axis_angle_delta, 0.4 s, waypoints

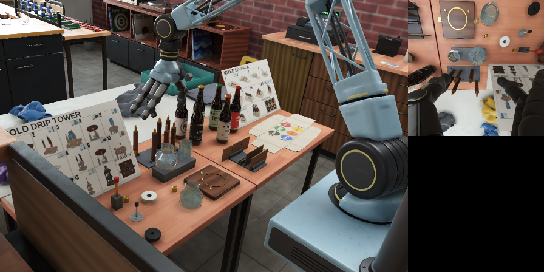R 757 16 273, -1 1 -100, -2 100 1, 104, tips 0 -69 176, 30 124 157, 0 59 178, -30 124 157. Base. Camera -95 791 772, 58 -67 -46, -72 -69 10

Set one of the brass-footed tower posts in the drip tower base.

position: 5.3 -5.4 -1.0; rotation: -0.04 -0.86 0.50 0.8; gripper: 7.4; thumb: 0.0 1.4 0.0; index: 0.0 0.0 0.0; middle: 0.0 -1.9 0.0; ring: 0.0 0.0 0.0
base: 0.0 0.0 0.0
